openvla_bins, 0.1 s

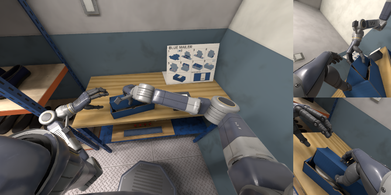R -114 8 601, -21 53 82, -47 -79 39, 47, tips 16 15 124, 21 77 125, 4 78 125, -12 73 122, -27 75 109. L -243 17 557, 69 -3 72, -47 74 48, 88, tips 15 5 125, 21 -98 125, 4 -98 125, -13 -99 122, -28 -99 105. Base. Camera 588, 0 -64 -77

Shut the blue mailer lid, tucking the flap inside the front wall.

128 129 129 126 129 127 86 128 128 128 128 128 128 128 128 128 128 128 128 128 128 128 126 127 129 124 125 127 231 128 128 128 128 128 128 128 128 128 128 128 128 128 128 128 128 128 128
